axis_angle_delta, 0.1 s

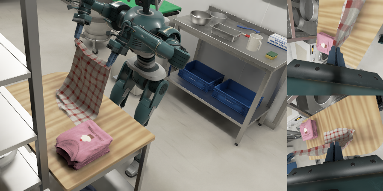R 411 -125 1175, 48 24 -84, -1 -96 -28, 2. L 409 157 1140, 50 -1 -86, -86 0 -50, 2. Base. Camera 1255 1126 1892, -62 -52 -58, -71 69 14

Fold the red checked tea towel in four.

right position: -1.5 0.0 -1.9; rotation: 0.15 0.99 0.05 4.5; gripper: 0.0
left position: -1.5 0.0 -1.9; rotation: 0.10 0.99 0.01 4.0; gripper: 0.0
